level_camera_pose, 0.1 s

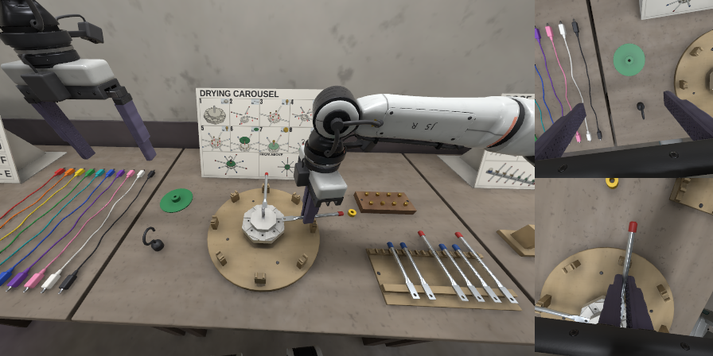R 99 368 256, 0 100 -1, 11 -1 -99, 7. L -321 221 316, 0 100 0, 100 0 -4, 128. Base. Camera 1229, 0 68 73, 100 0 0
R525592314500600499511499401007 L420555329500600500600500496128 B500500500

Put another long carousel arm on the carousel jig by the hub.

R523594315500600500498500400000
